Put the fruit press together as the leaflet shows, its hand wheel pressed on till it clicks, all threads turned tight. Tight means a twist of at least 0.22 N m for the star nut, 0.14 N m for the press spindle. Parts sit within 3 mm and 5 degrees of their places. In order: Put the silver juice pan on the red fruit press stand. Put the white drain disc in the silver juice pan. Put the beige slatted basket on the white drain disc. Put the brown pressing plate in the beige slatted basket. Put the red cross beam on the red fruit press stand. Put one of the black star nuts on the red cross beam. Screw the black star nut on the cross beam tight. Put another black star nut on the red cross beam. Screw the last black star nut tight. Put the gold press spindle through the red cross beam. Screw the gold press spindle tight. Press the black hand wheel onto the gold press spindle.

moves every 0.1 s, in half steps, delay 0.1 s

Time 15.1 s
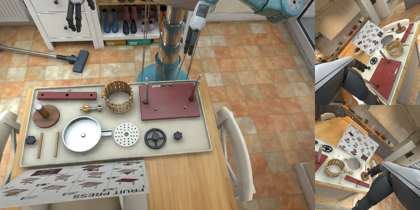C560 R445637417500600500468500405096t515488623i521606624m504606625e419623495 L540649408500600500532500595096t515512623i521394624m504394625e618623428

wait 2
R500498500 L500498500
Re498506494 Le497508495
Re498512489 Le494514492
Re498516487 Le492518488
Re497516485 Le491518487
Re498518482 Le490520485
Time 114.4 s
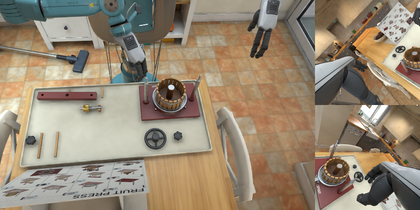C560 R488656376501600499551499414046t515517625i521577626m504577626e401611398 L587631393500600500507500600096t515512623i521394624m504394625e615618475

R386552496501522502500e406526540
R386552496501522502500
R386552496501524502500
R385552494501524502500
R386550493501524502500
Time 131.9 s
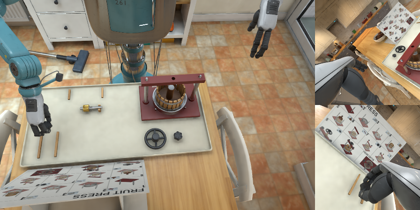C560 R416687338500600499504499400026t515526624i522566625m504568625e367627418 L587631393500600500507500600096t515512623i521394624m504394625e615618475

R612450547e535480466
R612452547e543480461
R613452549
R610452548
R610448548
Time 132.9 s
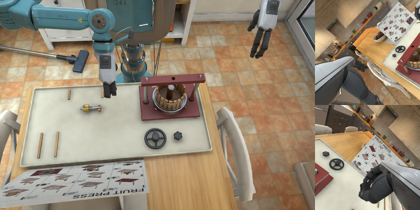C560 R474662363500600500504500400026t515526624i522566625m504568625e397617398 L587631393500600500507500600096t515512623i521394624m504394625e615618475

R609456547
R603466544
R580490535
R553512524t503523492e554498502
R524516510
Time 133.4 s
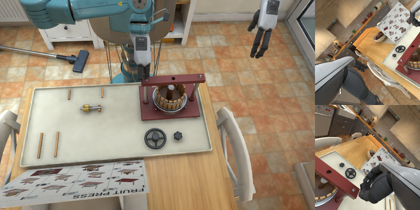C560 R499654374500600500504500400026t515526624i522566625m504568625e423612395 L587631393500600500507500600096t515512623i521394624m504394625e615618475

R507506503
R500502500499500498500
hold
hold
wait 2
R503512501
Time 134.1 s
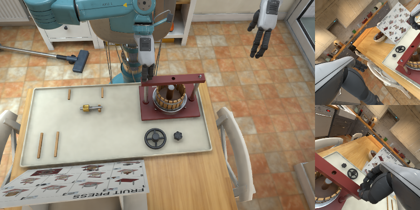C560 R501656375501600499504499400026t516527624i522566625m504568625e426612395 L587631393500600500507500600096t515512623i521394624m504394625e615618475

R504524499499502498500
R504528499
R501522502
R500512500
R500506500
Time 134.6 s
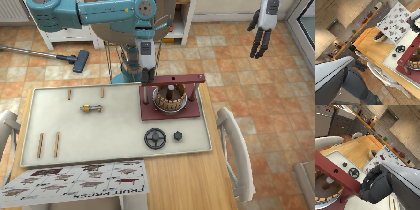C560 R502661375501600499503499400025t516527624i522566625m504568625e427615395 L587631393500600500507500600096t515512623i521394624m504394625e615618475

hold
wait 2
Rt501512497i499492498m500496499 Lt500495501i500505501m500506500
Rt499500500i500499500m500499500 Lt500489501i500511501m500511500
Rt500499500i500501500m500501500 Lt500489501i500512501m500512500
Rt500499500i500502500m500502500 L494500499500496500500t500488500i500512500m500512500
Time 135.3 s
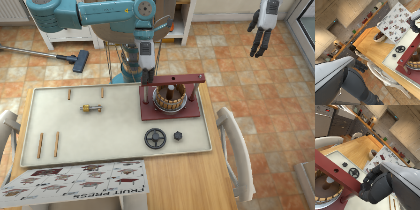C560 R502661375502600498503498400027t515525624i521566625m503568625e427615395 L587631393500600500507500600092t515507624i521400625m504399625e615618475

Rt501499500i500502500m500502500 L468504493500476500500t500488500i500511500m500512500
R498496501t500498500i500503500m500503500 L435508486500452500500t500488500i500511500m500512500
R493474500t500495500i500506500m500505500 L403514479501430502500t500497500i500501500m500504500
R484452499t500496500i500505500 L389514476501418502500t500487499i500507499m500503499e451496354
R463456499500498500500m501501500 L399510477500424500500t500499500i500502500m500502500e439466365
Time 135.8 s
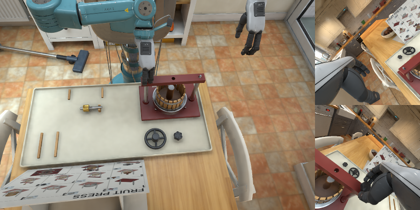C560 R501660375501600499503499400034t515522624i522571626m503572625e426614395 L575633391500600501477499597059t515490624i521417626m504417625e613620462

R440470500 L415508483499438498500t500496500i500505500m500505500e442436401
R426480502 L425508486499444498500t500498500i500502500m500501500
R412480502501498502500 L415510483500438500500t501479497i500514498m500505499
R390480502501496502500e390490520 L398514478501422502500t500499500i500501500m500502500e384370422
R373480502501496502500e372490532 L387514476500410500500e351382420
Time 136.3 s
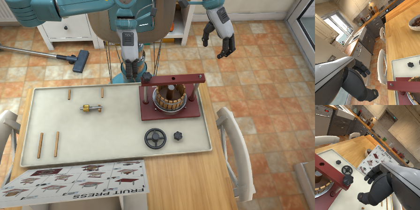C560 R486651375501600499504499400039t515520624i522574626m504573625e411611396 L552636386500600500426500567044t515481624i521424625m504420625e596603435

R366480502e369496546 L379514476499408498500e331412429
R369478503501498502500 L379516476499410498500e319438444
R371478503501496502500 L382518476500410500500e317460463
R371478503503496501500 L384518475498412501500e324492473
R370480504 L388522475497416499500e341528480
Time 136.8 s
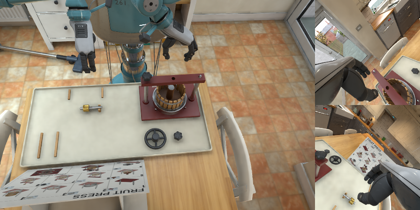C560 R452646376501600499508499400039t515520624i522574626m504573625e377610409 L522640379501600501400501492047t515484624i521422625m504422625e553582418

R379480503501498502500 L410532482498434501500e375546484
R397482502501498502500 L439540488498456501500e418546490
R433488502501498502500 L468534493498476501500e457534493
R471494500 Le485516496
L499504498
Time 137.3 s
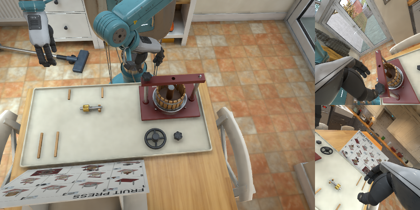C560 R424641377500600500510500401039t515520624i522574626m504573625e356612430 L501648375501600500418501443048t515484624i521422625m504422625e524591415

hold
hold
L500500500
hold
hold
L500516500t500497500i500503500m500503500
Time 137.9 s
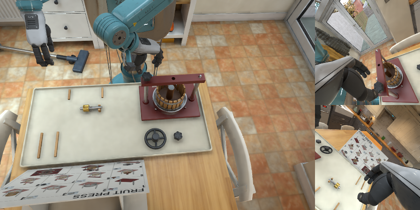C560 R423641377500600500510500400039t515520624i522574626m504573625e356612431 L501648375500600500418500443048t515484624i521422625m504422625e524591414

L499532498t500495500m500501500e509522492
L499540498t501482497i500512498m500506499e506524491
L500540500t500498500i500502500m500501500e499514496
L500538500t500503500m500501500e494508499
R498500501 L500534500
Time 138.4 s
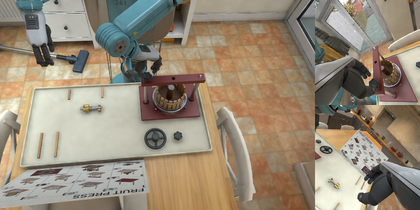C560 R423641376500600500510500400039t515520624i522574626m504573625e356612431 L501657375500600500418500443033t516475623i521429625m504426625e525595413

L500522500i500498500
L500508500
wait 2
L500500500500502500500t500496500i500504500m500504500
hold
L500500500500502500500t500496500i500504500m500504500
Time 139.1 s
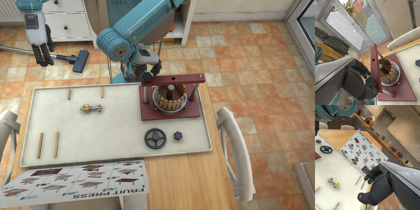C560 R423641377500600500510500400039t515520624i522574626m504573625e356612431 L501660375500600500418500443039t515480624i521426625m504426625e524596412

L500500500500502500500t500501500i500504500m500504500
L500500500500504500500i500504500m500504500
Li500504500m500504500e506504498
Li500504500m500504500
L500500500500504500500i500504500m500504500
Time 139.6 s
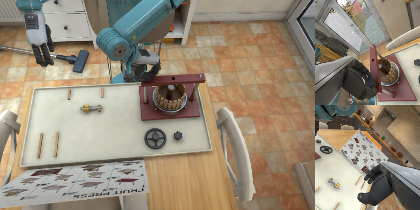C560 R423641377500600500510500400039t515520624i522574626m504573625e356612431 L501660375500600500416500445032t515479624i521433625m504432625e525596412

L500500500500508500500t500497500i500502500m499500500e508504497
L499500498500518500500t501487498i500507498m500502499e515506497
L499502498500554500500t501479495i499512496m500505498e530502494
L500502500500592500500t501478494i499514495m501507497e554504490
L498500501501612502500t501481495i499512496m500506498e568506490
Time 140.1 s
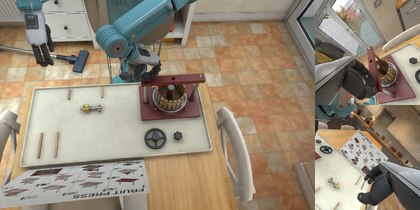C560 R423641377500600500510500400039t515520624i522574626m504573625e356612431 L501661375500600500408500462027t516477624i521435625m504434625e528597411

L497498499501616502500t501479495i500514496m500506498e565476504
L498500501500616500500
L499500503500616500500
L499500503500614500500i499514495
L501500502500614500500
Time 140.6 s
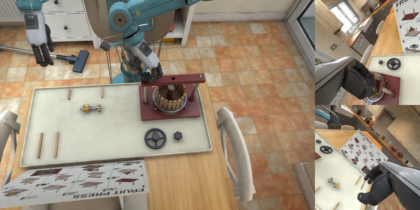C560 R423641377500600500510500400039t515520624i522574626m504573625e356612431 L500660374500600500420500560026t516476624i522435625m504435625e546593412

L499500503500616500500e603496527
L502500503501616502500
L502500503503616501500
L502500503502614499500t499481494e586524533
L504500502500602500500
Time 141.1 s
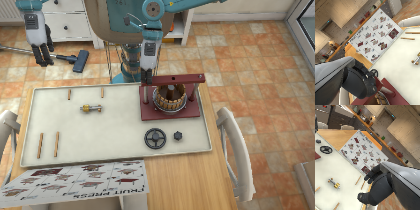C560 R423641376500600500510500400039t515520624i522574626m504573625e356612431 L500660375500600500511500599026t517475624i521434625m504434625e571594419

L504502502501590502500
L506500501501582502500
L504500499501580502500
L504500499501578502500
L504500499503582501500
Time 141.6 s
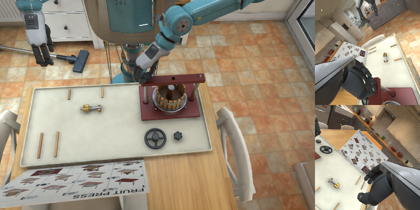C560 R423641377500600500510500400039t515520624i522574626m504573625e356612431 L500661375501600499581500559026t515475624i521434625m503434625e583601423

L504500499503590501500
L503500498503598501500
L503500498502606499500m501508497
L503500498502612499500e408524454
L503500498502616499500
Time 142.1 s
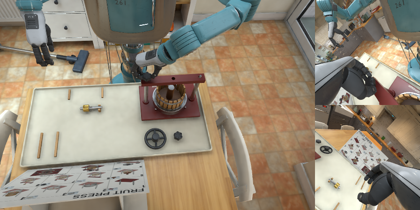C560 R423641377500600500510500400039t515520624i522574626m504573625e356612431 L500661376500600499598500479026t515475624i521434625m504434625e575615416

L503500498502616499500
L502500496502616499500e369494471
L502500496502614499500
L501500497501602497500e388466496
L499500498501586497500e405442507
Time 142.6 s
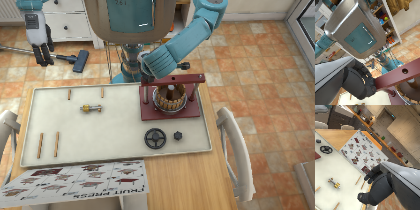C560 R423641377500600500510500400039t515520624i522574626m504573625e356612431 L501661375499600499531500405026t515475624i521434625m504434625e545616407

L499500498501572497500e420442514
L501498497501546497500
hold
hold
hold
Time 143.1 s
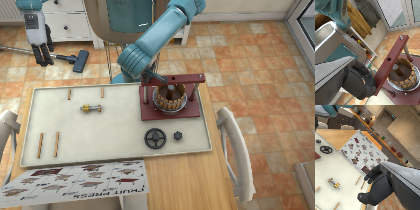C560 R423641377500600500510500400039t515520624i522574626m504573625e356612431 L501661375500600500479500402026t515476624i521435625m504434625e529606409

hold
L500500500500498500500t501490498i499507498m500504499
L500500500500496500500t500501500i500501500m500501500
L500500500500492500500i500499500m500499500
L499500498500480500500t500501500i500498500m500498500
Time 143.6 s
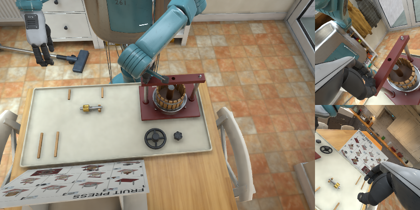C560 R423641377500600500510500400039t515520624i522574626m504573625e356612431 L501661375500600500481500402029t514477624i521434625m504433625e530606409

L498500501498442501500t500501500i500498500m500498500e552514491
L500502500498404501500t500502500i500497500m500498500
L503500501498384501500t500503500i500497500m500497500
L501500502501380502500t500502500i500497500
L498498501501380502500i500499500
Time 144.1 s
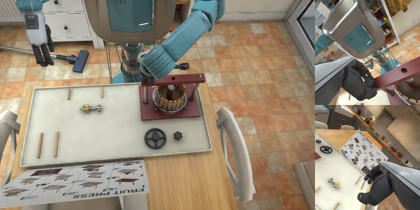C560 R423641377500600500510500400039t515520624i522574626m504573625e356612431 L501661375501600499549499413035t514480624i521429625m504429625e546608408

L498498501501378502500i500499500m500498500
L498498501499378503500t501500500i500498500
L499498503499380503500m500498500e588454551
L498498501499390503500
L498500501499398503500e518408544
